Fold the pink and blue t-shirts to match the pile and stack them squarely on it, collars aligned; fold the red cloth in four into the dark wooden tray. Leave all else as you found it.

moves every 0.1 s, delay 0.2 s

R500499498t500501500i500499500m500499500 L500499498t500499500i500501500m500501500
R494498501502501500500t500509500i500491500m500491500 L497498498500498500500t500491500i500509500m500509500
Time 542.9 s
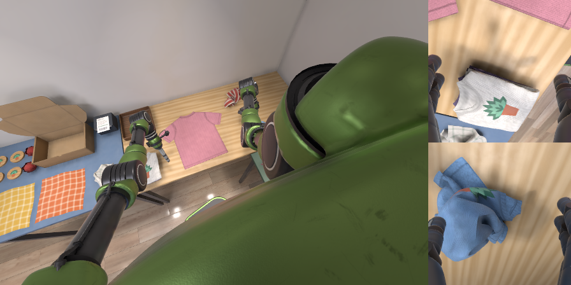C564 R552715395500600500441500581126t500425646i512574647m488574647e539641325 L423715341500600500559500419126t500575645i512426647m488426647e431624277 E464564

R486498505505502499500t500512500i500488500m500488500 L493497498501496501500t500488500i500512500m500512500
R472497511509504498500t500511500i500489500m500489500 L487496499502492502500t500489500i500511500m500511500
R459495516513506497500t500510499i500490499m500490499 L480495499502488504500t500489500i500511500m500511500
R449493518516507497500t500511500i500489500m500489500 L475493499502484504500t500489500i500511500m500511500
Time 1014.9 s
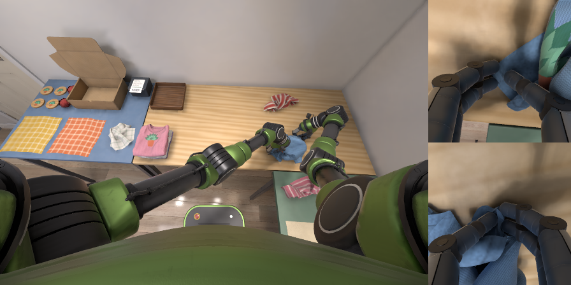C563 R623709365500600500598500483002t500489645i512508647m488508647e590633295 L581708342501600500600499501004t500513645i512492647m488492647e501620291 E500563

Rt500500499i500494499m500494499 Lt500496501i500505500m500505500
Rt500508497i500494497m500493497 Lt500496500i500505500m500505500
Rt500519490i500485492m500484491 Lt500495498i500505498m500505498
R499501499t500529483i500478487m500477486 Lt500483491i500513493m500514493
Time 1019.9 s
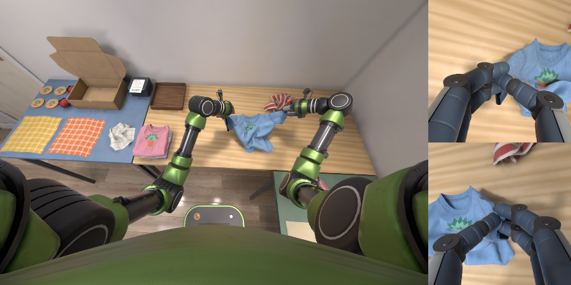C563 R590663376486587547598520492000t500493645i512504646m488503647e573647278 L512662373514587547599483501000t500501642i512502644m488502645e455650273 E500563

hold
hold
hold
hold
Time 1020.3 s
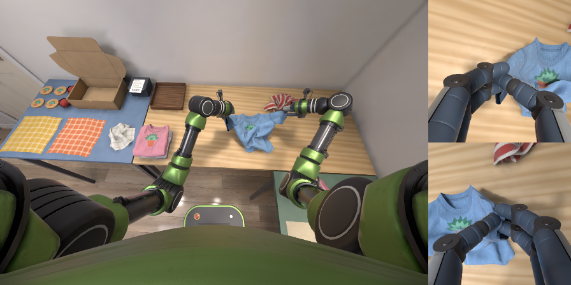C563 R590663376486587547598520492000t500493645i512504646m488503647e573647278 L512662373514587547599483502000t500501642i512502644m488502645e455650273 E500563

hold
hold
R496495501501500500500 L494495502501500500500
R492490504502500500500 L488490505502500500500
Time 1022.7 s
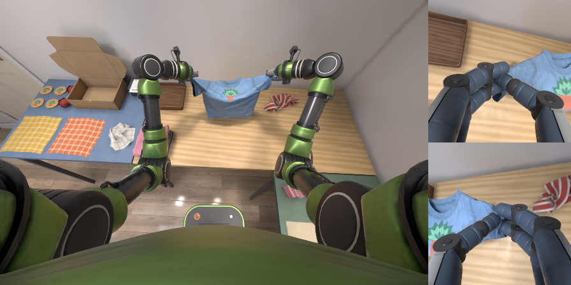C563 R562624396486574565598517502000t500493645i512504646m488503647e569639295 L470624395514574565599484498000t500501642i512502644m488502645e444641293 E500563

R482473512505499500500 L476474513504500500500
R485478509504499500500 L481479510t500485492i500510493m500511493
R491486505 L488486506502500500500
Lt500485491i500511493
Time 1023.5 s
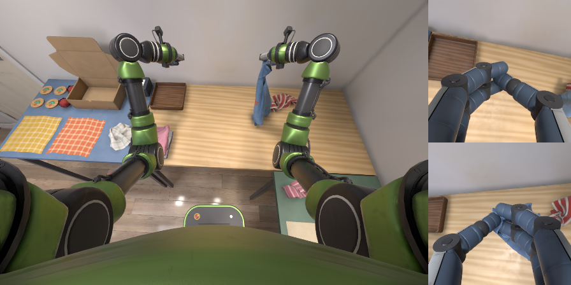C563 R554611403485570570599516504000t500493645i512504646m488503647e567634303 L459611402514570570599484497000t500501642i512501645m488501645e439635302 E500563

Lt500505502i500496501m500497501
Lm500497501
R500499498 L501500498
Lt500504501i500498501
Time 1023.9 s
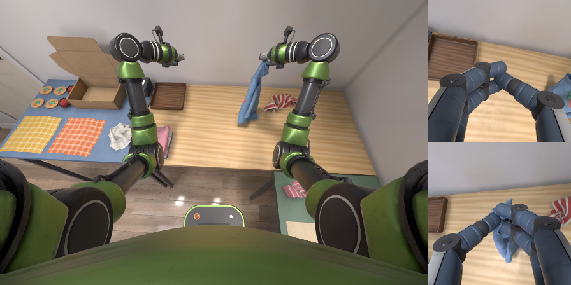C563 R554611403485570570599516504000t500493645i512504646m488503647e567634303 L459611402514570570599484497000t500503642i512499645m488499645e439635302 E500563

Li500498501
Lm500498501
hold
hold
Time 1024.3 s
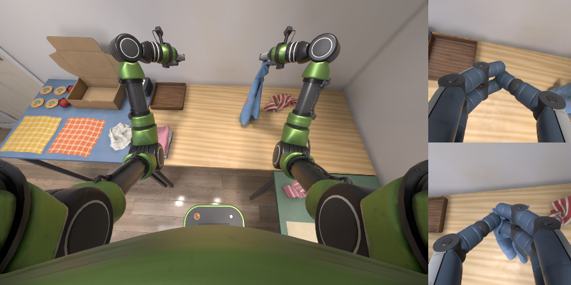C563 R554611403485570570599516504000t500493645i512504646m488503647e567634303 L459611402514570570599484497000t500504642i512498645m488498646e439635302 E500563

hold
Lt500503501i500498501m500498500 B506501500
B517502500
B530503500
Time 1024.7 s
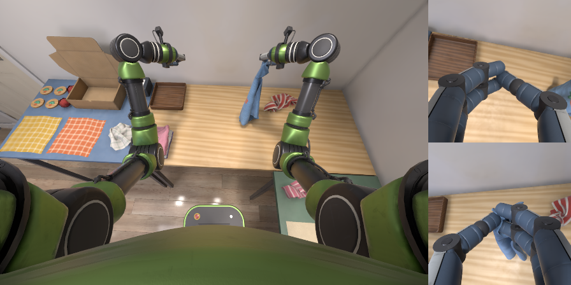C563 R554611403485570570599516504000t500493645i512504646m488503647e567634302 L459611402514570570599484497000t500505643i512497646m488497646e439635302 E500563

Lt500497499i500502499m500503499 B539504501
Lt500486493i500511494m500512494 B542505501
Lt500477486i500519489m500520489 B539505501
Lt500479486 B530503501
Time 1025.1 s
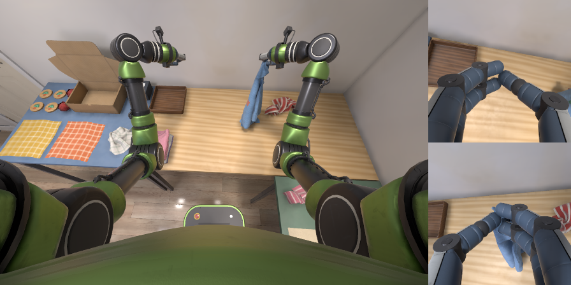C563 R554611404485570570599516504000t500493645i512504646m488503647e566634305 L459611403514570570599484497000t500507643i512496646m488496646e439635304 E500563

Lt500487492i500512494m500512494 B517502500
Lt500495497i500506497m500506497
Lt500501501i500501500m500501500
Lt500506503i500496502m500496502
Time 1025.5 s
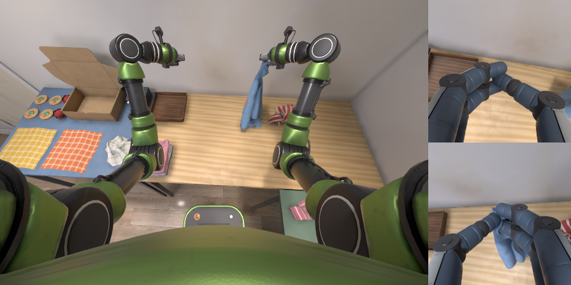C563 R554612401485570570599516504000t500493645i512504646m488503647e567634299 L459612401514571569599484497000t500500640i512500644m488500644e440635299 E500563

Lt500506503i500496502
Lt500505502
hold
hold
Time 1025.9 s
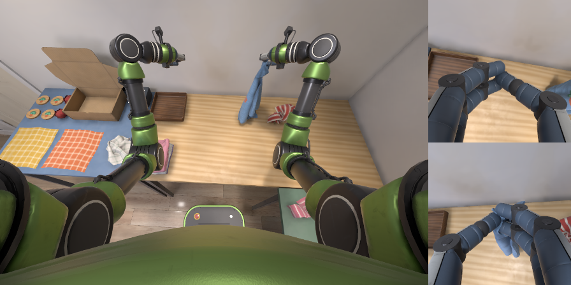C563 R554611403485569570599516504000t500493645i512504646m488503647e566634304 L459611403514570570599484497000t500504642i512497646m488497646e439635303 E500563

Lt500496498i500504498m500504498
Lt500484492i500513494m500512494
Lt500475485i500521488m500520488
R500500499 Lt500479487i500518490m500518490
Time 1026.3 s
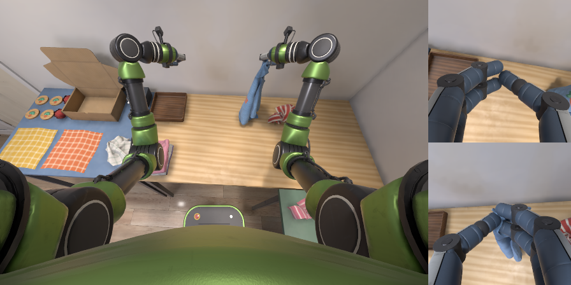C563 R554611402485570570599516504000t500493645i512504646m488503647e567634302 L459611402514570570599484497000t500507643i512496646m488496646e439635302 E500563

Lt500488493i500511494m500512494
Lt500495497i500505497m500506497
Lt500501501i500501500m500501500
Lt500507503i500496502m500496502
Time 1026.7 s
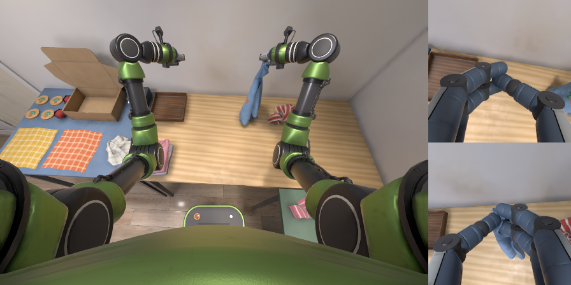C563 R554611403485570570599516504000t500493645i512504646m488503647e567634303 L459611402514570570599484497000t500500640i512500644m488500644e439635302 E500563

hold
Li500497501
hold
hold
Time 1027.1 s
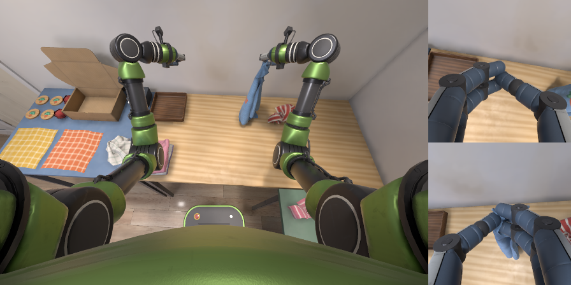C563 R554611403485570570599516504000t500493645i512504646m488503647e567634302 L459611402514570570599484497000t500504642i512498646m488497646e439635302 E500563

hold
Lt500489495i500510496m500509496
Lt500479488i500518490m500517490
Lt500475485i500521488m500520488
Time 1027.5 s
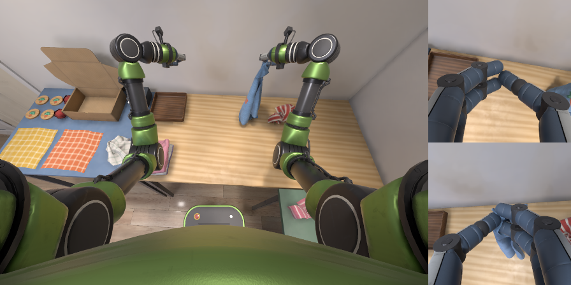C563 R554611403485570570599516504000t500493645i512504646m488503647e567634302 L459611402514570570599484497000t500507643i512495647m488496646e439635302 E500563

Lt500484490i500514492m500514492
Lt500492496i500508496m500508496
Lt500499500i500503499m500503499
Lt500504502i500498501m500498501
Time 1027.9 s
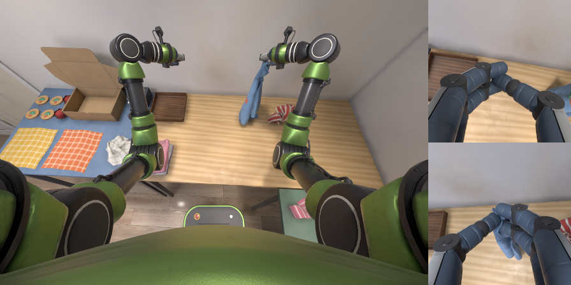C563 R554611403485570570599516504000t500493645i512504646m488503647e567634302 L459611402514570570599484497000t500500640i512500644m488500644e439635302 E500563

Lt500507503i500496502m500496502
hold
Lt500505502
hold
Li500499500
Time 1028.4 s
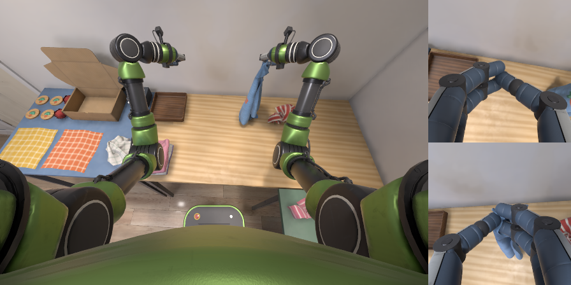C563 R554611403485570570599516504000t500493645i512504646m488503647e567634302 L459611402514570570599484497000t500505642i512497646m488497646e439635302 E500563

Lt500491496i500508496m500508496
Lt500480489i500517491m500517491
Lt500476485i500520488m500521488
R499495498 L497500497t500482487i500515490m500516490
R497488497502500500500 L492503495t500500498i500498498m500498498
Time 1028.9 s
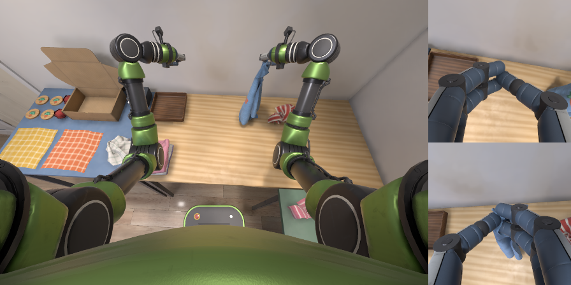C563 R554611403485570570599516504000t500493645i512504646m488503647e567634302 L459611402514570570599484497000t500503641i512498645m488498645e439635302 E500563

R493477495503500500500 L485506492499500500500t500523504i500480503m500480503
R488466493505500500500 L478510489498500500500t500529506i500474504m500474504
R484459491505500500500 L473512486498500500500t500529506
R481458489506500500500 L470514484497500500500t500516502i500483501m500483501
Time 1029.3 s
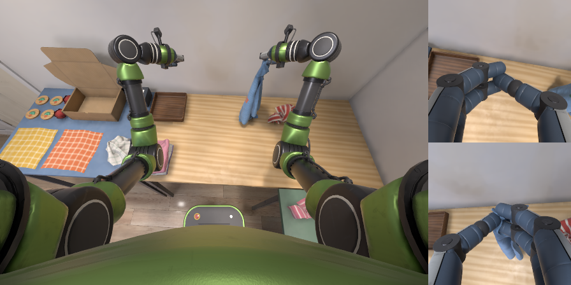C563 R553609402485569571599516504000t500493645i512504646m488503647e566634303 L457612401514571570599484497000t500503639i512496644m488496644e438636301 E500563

R479461487506500500500 L471515483t500506500i500491500m500491500
R478467486506500500500 L473515484497500500500t500501500i500496500
R476473485506500500500 L475516484497500500500i500499500m500499500
R474480483504499501500 L477515485497500500500
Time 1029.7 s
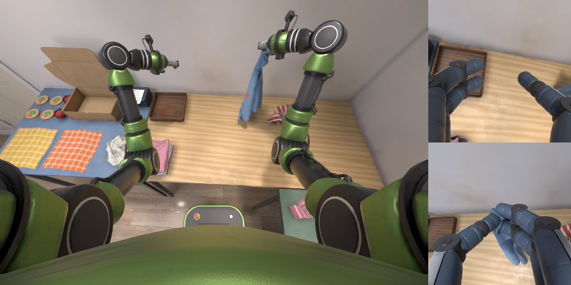C563 R548596399485564575599516505000t500493645i512504646m488503647e565631307 L448617397514572568599484497042t500531645i512472647m488472647e434638297 E500563

R471484480503498501500 L478516485497500500500
R468486477502498501500 L480516485496500500500t500499501
R466487475502498501500 L481516485496500500500
R463488473502498502500 L483516485496500500500i500501499m500501499
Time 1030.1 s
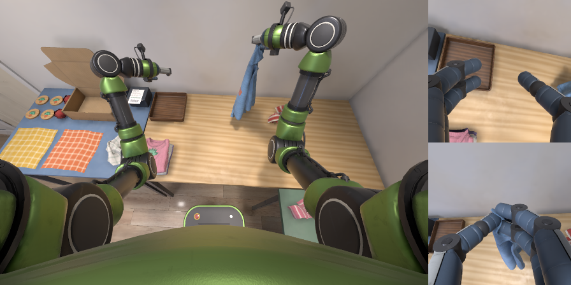C563 R540588395485560578598516507000t500493645i512504646m488503647e561631307 L441622392514574565599484498042t500531645i512471647m488471647e432640293 E500563

R462489472502498502500 L483517485496500500500t500499500
R460491472502498502500 L484516485497500500500
R460493473502498501500 L484516485497500500500
R459495474502498501500 L485517484497500500500
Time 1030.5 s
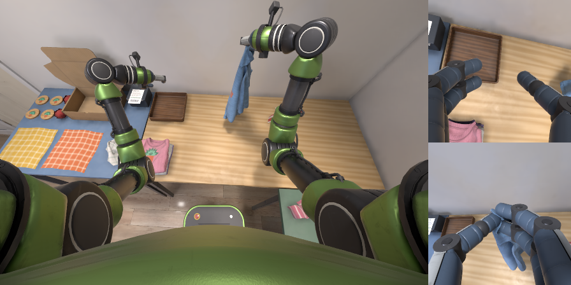C563 R528585387482559579598518509000t500493645i512504646m488503647e555632306 L435628388514577562599483498041t500530646i512472647m488472647e430642290 E500563

R459496476501498501500 L485517484496500500500
R459497479501497502500 L485517483495500501500
R459498481 L486517482495500501500
R460500483500497502500t500528482 L486517482495500500500
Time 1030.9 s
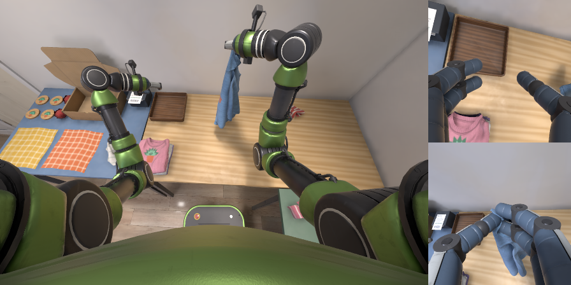C563 R515583379480557580598518511000t500493645i512504646m488503647e548634304 L430633383514579559599483499040t500529645i512472646m488472646e429644286 E500563

R459501484500497502500 L487517481495500500500
R459501484 L487518480494500500500
R461502485501498502500 L488517481494499500500
R467502488501498502500 L490514484495500500500
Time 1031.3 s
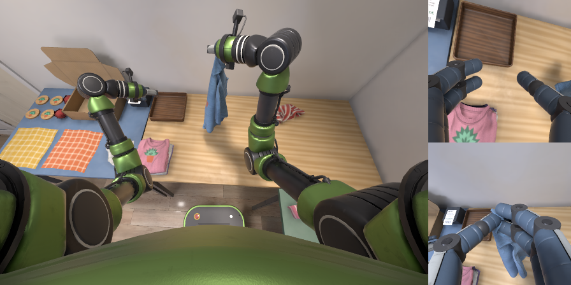C563 R502583374476556579597520514000t500493645i512504646m488503647e540635301 L425639378514582555599483500040t500529645i512472646m488472646e428646282 E500563

R476502491 L493510488
L497505492498500501500
hold
hold
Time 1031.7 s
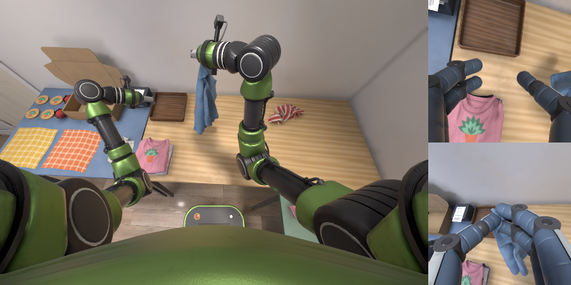C563 R490584370474555579596522516000t500493645i512504646m488503647e534636298 L421644373514585550599483501040t500529645i512472646m488472646e428647279 E500563

L501499499500500500500
hold
hold
hold
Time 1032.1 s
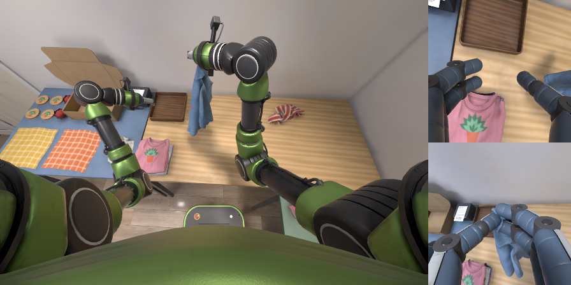C563 R489584369473555579596522517000t500493645i512504646m488503647e533636297 L421645372513586550599484501040t500529645i512472646m488472646e428647279 E500563

hold
hold
R502499499 L502498499
hold
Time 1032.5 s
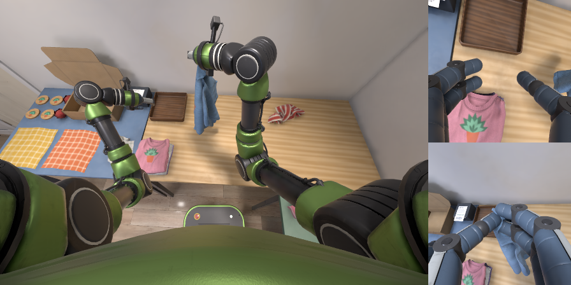C563 R489584369473555579596522517000t500493645i512504646m488503647e533636297 L421645372514586550599484501040t500529645i512472646m488472646e428647279 E500563

hold
hold
R502499498
hold
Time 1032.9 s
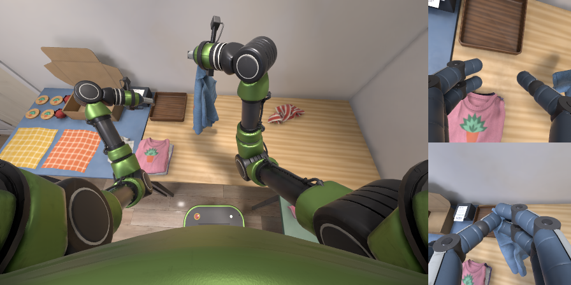C563 R489584369473555579596522517000t500493645i512504646m488503647e533636297 L421645372514586550599484501040t500529645i512472646m488472646e428647279 E500563

hold
R508504498499501499500 L502501499499500500500
R515511498498501499500 L504502499
R525520497497502498500 L506504499498500500500
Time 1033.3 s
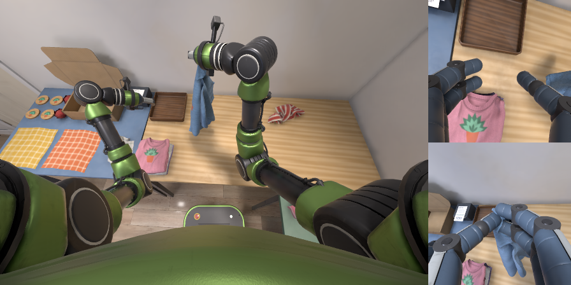C563 R489584369473555579596522517000t500493645i512504646m488503647e534636297 L421645372514586550599484501040t500529645i512472646m488472646e428647279 E500563

R533527496496503498500 L508505499498500500500
R537531496496504498500 L510506498497500500500
R539534496495504498500 L511507498496500501500
R538536496495503499500 L512508499496500501500
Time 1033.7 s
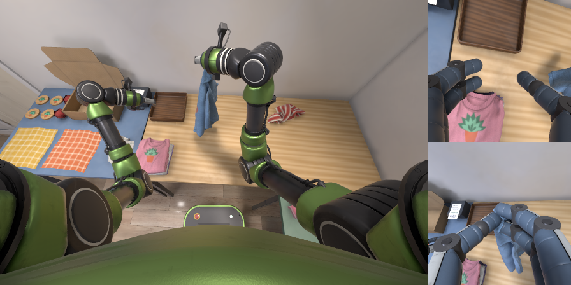C563 R495589369476558578597521514000t500493645i512504646m488503647e538639295 L422646372514587548599484501040t500529645i512472646m488472646e429647279 E500563

R538537496494502499500 L512509499496500501500
R537538497495502500500 L514509499496500501500
R537538497495502500500 L514509499496500501500
R536539497495503500500 L515510499496500501500
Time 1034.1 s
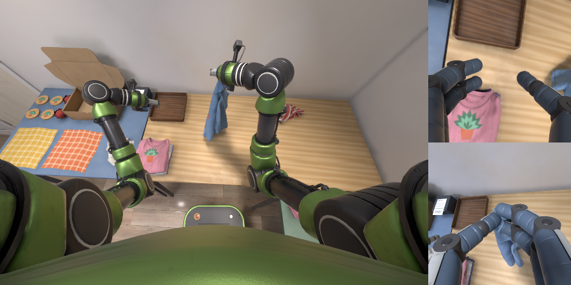C563 R507601368480562575597520510000t500493645i512504646m488503647e545645287 L426649372513589544599484502040t500529645i512472646m488472646e430647279 E500563

R536539496494503500500 L516510500496501501500
R536539496494502500500 L517511499496501501500
R536539496494502500500 L518511499496501501500
R536539496494502500500 L518511499495500501500
